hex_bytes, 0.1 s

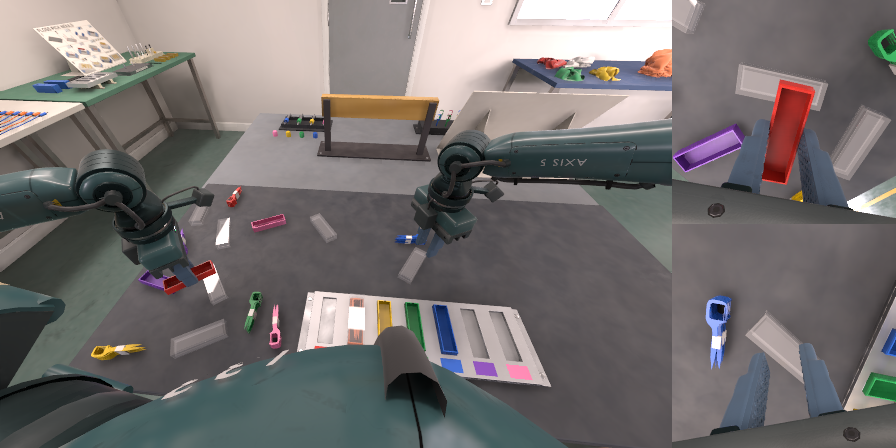R 192 395 321, 0 100 -1, 36 -1 -93, 26. L -277 386 247, 0 100 0, 55 0 -84, 25. Base. Head 13 46. Camera 467, 0 72 70, 100 0 0

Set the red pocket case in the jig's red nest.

81C70781081480599FC2B9178AB7FE7F98066CAD2C800800800800800
